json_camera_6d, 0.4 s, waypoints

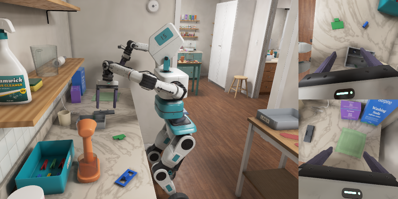R -274 -254 1895, -46 86 22, -19 -34 92, 128. L -275 44 1359, -8 98 16, -87 0 -50, 100. Base. Camera 666, 2 -94 -34
{"right": {"position": [-0.274, -0.254, 1.895], "rotation": [-0.868, -0.378, -0.322, -0.193, -0.340, 0.920], "gripper": 0.128}, "left": {"position": [-0.275, 0.044, 1.359], "rotation": [0.488, 0.179, -0.854, -0.869, 0.005, -0.495], "gripper": 0.100}, "base": [0.000, 0.000, 0.000]}

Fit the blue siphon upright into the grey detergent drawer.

{"right": {"position": [-0.274, -0.254, 1.896], "rotation": [-0.868, -0.377, -0.321, -0.193, -0.339, 0.921], "gripper": 0.128}, "left": {"position": [-0.316, 0.112, 1.277], "rotation": [0.040, 0.087, -0.995, -0.992, -0.116, -0.050], "gripper": 0.100}, "base": [0.000, 0.000, 0.000]}
